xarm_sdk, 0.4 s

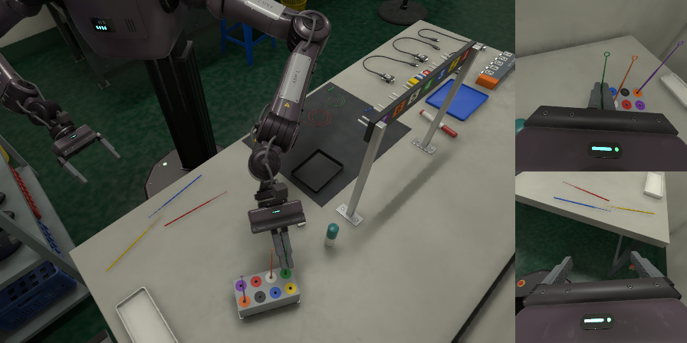R 398 -54 53, 38 70 -61, 92 -34 19, 110. L 640 507 123, 80 32 -51, 37 -93 0, 2. Camera 900 518 772, -60 -13 -79, -15 99 -5
right.set_servo_cartesian([397.8, -54.2, 53.3, 162.9, -50.4, 83.4])
right.set_gripper_position(850)
left.set_servo_cartesian([639.8, 506.9, 122.6, 180.0, -59.2, 21.8])
left.set_gripper_position(19)

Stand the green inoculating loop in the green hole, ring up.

right.set_servo_cartesian([397.6, -54.2, 53.4, 162.8, -50.5, 83.5])
left.set_servo_cartesian([639.1, 506.7, 123.6, 180.0, -59.2, 21.8])
left.set_gripper_position(134)
